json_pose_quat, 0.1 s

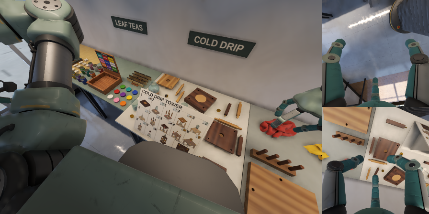R 436 -336 339, -1 -1 -100, 42 91 -1, 63, tips 0 -40 146, 34 20 147, -34 20 147. L 96 539 373, 0 0 -100, 0 -100 0, 142, tips 0 82 147, 71 -41 147, -71 -41 147. Base. Head 19 52. Camera 97 25 686, 58 21 -79, 33 -94 0
{"right": {"position": [0.436, -0.336, 0.339], "rotation": [0.002, -0.214, -0.977, 0.004], "gripper": 0.063, "thumb": [0.000, -0.040, 0.146], "index": [0.034, 0.020, 0.147], "middle": [-0.034, 0.020, 0.147]}, "left": {"position": [0.096, 0.539, 0.373], "rotation": [0.000, -1.000, 0.000, 0.001], "gripper": 0.142, "thumb": [0.000, 0.082, 0.147], "index": [0.071, -0.041, 0.147], "middle": [-0.071, -0.041, 0.147]}, "base": [0.000, 0.000, 0.000], "head": [0.338, 0.900]}

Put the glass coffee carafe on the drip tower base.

{"base": [0.002, -0.001, 0.112]}
